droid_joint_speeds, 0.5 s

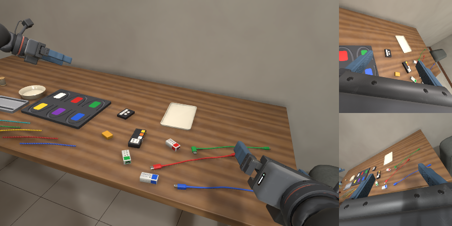R joints -16 56 46 127 -92 59 11, 593 -567 286, 86 39 -32, 29 -90 -33, 110. L joints 63 55 -51 124 55 -57 -124, 780 169 264, 73 -49 -47, -36 -87 35, 110. Torso joints 549. Camera 227 -551 564, 76 39 -51, 48 -87 5

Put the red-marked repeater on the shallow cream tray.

[0.19, 0.38, -0.57, -0.10, 0.12, -0.15, -0.29, 0.00, 0.12, -0.26, -0.17, -0.01, -0.04, -0.25, -0.05, 0.00, 0.000]
